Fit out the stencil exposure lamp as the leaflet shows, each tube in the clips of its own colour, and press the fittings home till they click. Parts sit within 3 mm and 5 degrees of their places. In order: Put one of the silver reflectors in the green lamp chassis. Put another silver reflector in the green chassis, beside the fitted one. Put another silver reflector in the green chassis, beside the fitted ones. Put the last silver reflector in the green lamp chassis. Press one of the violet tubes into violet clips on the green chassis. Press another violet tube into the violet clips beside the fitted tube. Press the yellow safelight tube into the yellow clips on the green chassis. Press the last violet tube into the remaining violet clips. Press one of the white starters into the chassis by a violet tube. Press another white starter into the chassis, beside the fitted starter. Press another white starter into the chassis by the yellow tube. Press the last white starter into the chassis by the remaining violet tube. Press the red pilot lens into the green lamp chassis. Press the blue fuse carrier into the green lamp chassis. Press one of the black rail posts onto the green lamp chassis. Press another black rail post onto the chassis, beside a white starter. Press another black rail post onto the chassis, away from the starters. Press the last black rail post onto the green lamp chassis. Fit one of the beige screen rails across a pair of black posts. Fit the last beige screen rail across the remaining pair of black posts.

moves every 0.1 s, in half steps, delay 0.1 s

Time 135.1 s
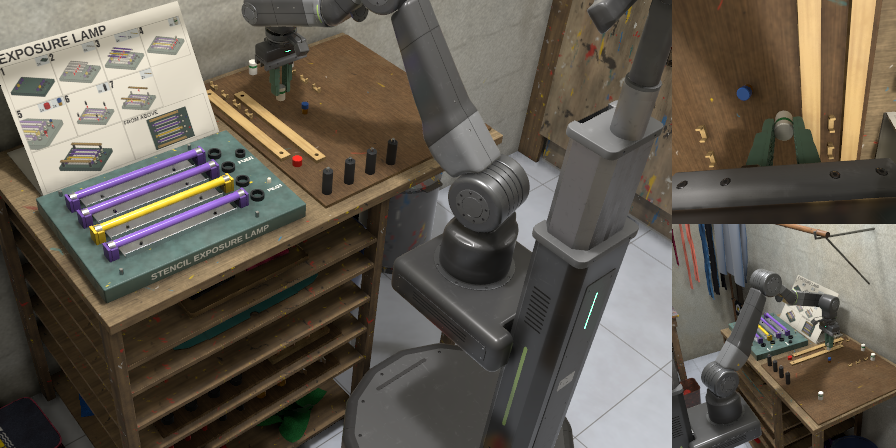C540 R485760671500600501422501438020e539658608

R447490408
R446488406
R446488406
R447490408
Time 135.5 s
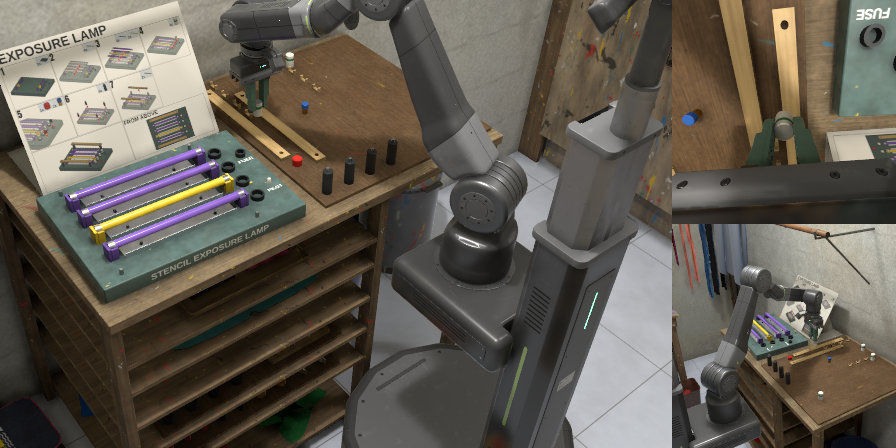C540 R473758651500600501422501438020e536656597

R447492408
R447492408
R449494411
R460504430
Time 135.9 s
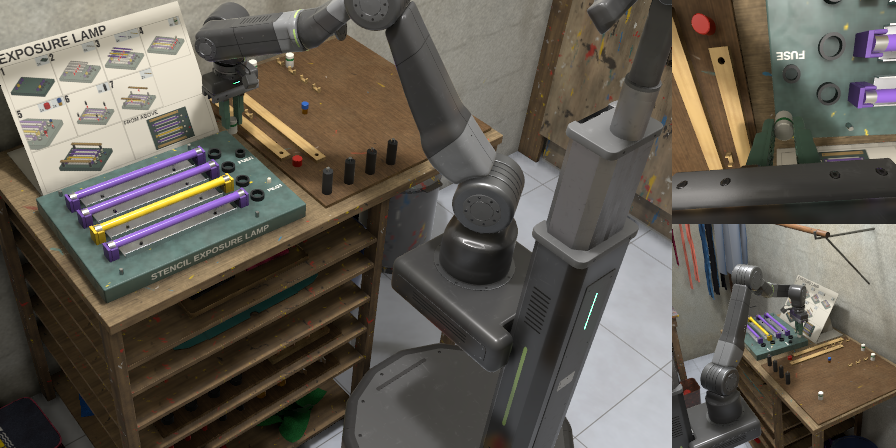C540 R461756631501600501422501438020e532656588

R475516452
R489514476
hold
hold
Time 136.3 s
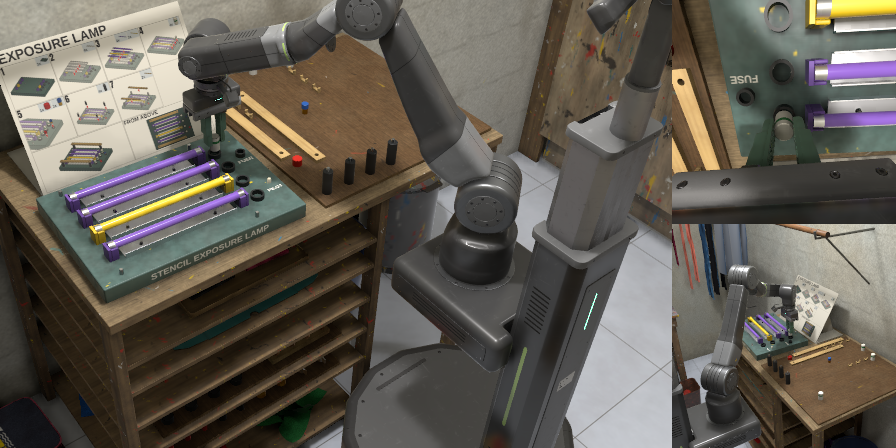C540 R455759622500600500422500438020e529657585

hold
hold
R504498502
hold
R506498501
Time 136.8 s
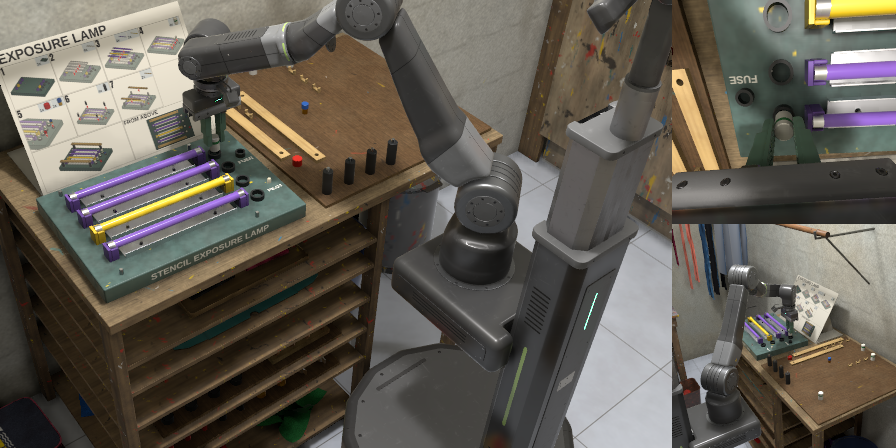C540 R455759622500600500422500438020e529657586

hold
hold
hold
R500502500
R498508501498500501500
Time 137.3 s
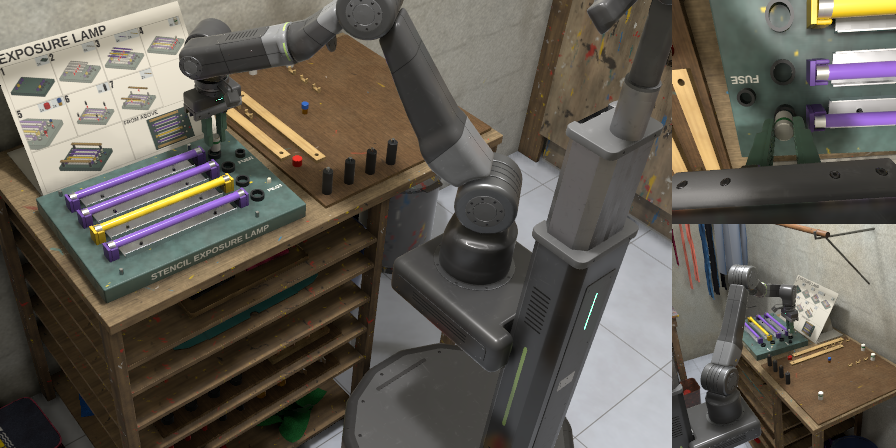C540 R456759622500600500422500438020e529657586

R498514501
R503516501
R504520499
R503520501
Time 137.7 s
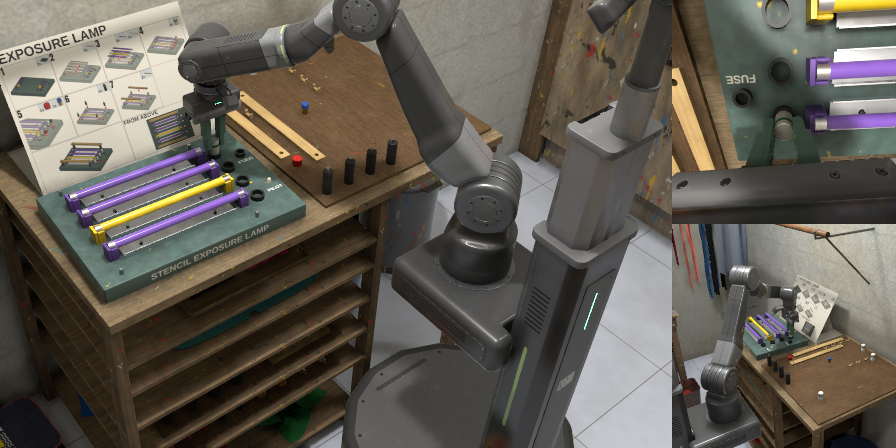C540 R455762622500600500422500438020e527658586

R502516499
R504516499
hold
R504514499
